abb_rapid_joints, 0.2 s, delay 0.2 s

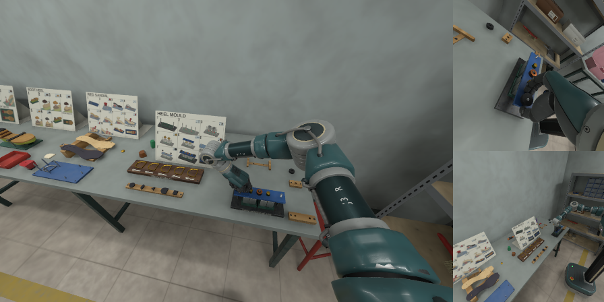R joints 92 13 -119 77 -86 100 -7, 533 -90 102, 1 -1 -100, -35 -94 0, 34, tips 15 22 124, 24 71 125, 6 72 125, -10 41 63, -21 39 58. Torso joints 737. Base. Camera 139 -8 667, 75 -5 -66, -7 -100 0
MoveAbsJ [92.4,13.2,-119.1,77.4,-86.4,99.6,-7.1], vmax, fine, tool0;
g_MoveTo 34.5;
Set_thumb [15.0,21.8,124.2];
Set_index [24.1,71.0,125.5];
Set_middle [6.0,71.7,124.8];
Set_ring [-9.8,40.9,63.0];
Set_little [-20.9,38.8,57.9];
Set_torso [737.3];
Set_base [0.0,0.0,0.0];

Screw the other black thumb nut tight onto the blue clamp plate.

MoveAbsJ [98.0,19.2,-125.0,99.6,-111.5,87.0,-33.9], vmax, fine, tool0;
g_MoveTo 34.4;
Set_thumb [14.3,21.4,124.3];
Set_middle [6.0,71.7,124.7];
Set_ring [-9.8,40.9,65.9];
Set_little [-21.0,38.8,59.9];
Set_base [0.2,0.0,0.0];
